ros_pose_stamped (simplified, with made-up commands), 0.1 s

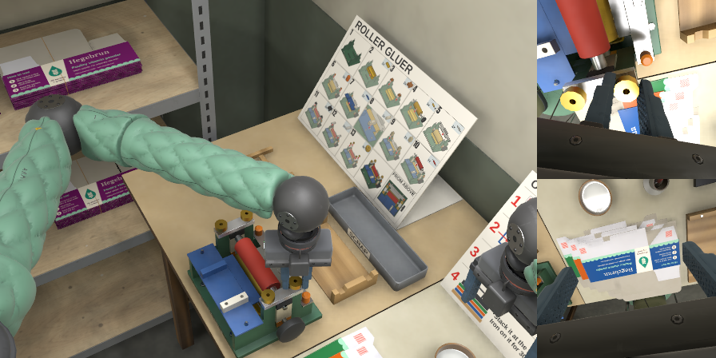R 752 2 303, 0 0 -100, 0 -100 0, 110. L 603 298 140, 0 0 -100, 89 -46 0, 24. Base. Camera 226 -247 1103, 35 59 -73, 87 -49 1
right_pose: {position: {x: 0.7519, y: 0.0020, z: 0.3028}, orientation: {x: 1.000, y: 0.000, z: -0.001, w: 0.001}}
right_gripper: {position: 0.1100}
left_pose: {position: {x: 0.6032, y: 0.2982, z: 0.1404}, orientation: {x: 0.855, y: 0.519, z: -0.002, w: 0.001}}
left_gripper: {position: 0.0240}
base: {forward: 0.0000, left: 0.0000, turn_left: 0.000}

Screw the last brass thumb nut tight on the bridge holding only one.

right_pose: {position: {x: 0.7517, y: 0.0021, z: 0.3030}, orientation: {x: 1.000, y: 0.000, z: -0.001, w: 0.001}}
left_pose: {position: {x: 0.6024, y: 0.2978, z: 0.1407}, orientation: {x: 0.956, y: 0.292, z: -0.003, w: 0.001}}
left_gripper: {position: 0.0000}
